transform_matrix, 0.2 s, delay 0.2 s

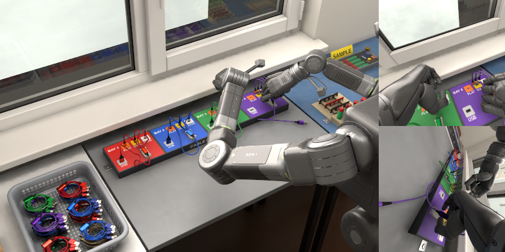R 586 -84 48, 46 -2 -89, 7 100 1, 10, tips 18 30 107, 17 65 108, 7 43 74, -10 40 66, -22 39 60. L 639 42 106, 12 -41 -90, -99 1 -14, 6, tips 17 -32 106, 18 -63 108, 6 -44 74, -10 -40 66, -21 -39 60. Base. Camera -456 890 1160, 64 -39 -67, -52 -86 0
right matrix: -0.885 0.065 0.461 0.586 0.063 0.998 -0.020 -0.084 -0.461 0.011 -0.887 0.048; gripper: 0.010; thumb: 0.018 0.030 0.107; index: 0.017 0.065 0.108; middle: 0.007 0.043 0.074; ring: -0.010 0.040 0.066; little: -0.022 0.039 0.060
left matrix: -0.068 -0.990 0.124 0.639 -0.912 0.011 -0.409 0.042 0.404 -0.141 -0.904 0.106; gripper: 0.006; thumb: 0.017 -0.032 0.106; index: 0.018 -0.063 0.108; middle: 0.006 -0.044 0.074; ring: -0.010 -0.040 0.066; little: -0.021 -0.039 0.060
base: 0.000 0.000 0.000

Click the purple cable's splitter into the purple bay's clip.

right matrix: -0.838 0.102 0.536 0.590 0.093 0.995 -0.044 -0.082 -0.537 0.013 -0.843 0.050; gripper: 0.009; middle: 0.007 0.044 0.074
left matrix: -0.068 -0.990 0.124 0.639 -0.912 0.011 -0.410 0.042 0.404 -0.141 -0.904 0.107; ring: -0.010 -0.040 0.065
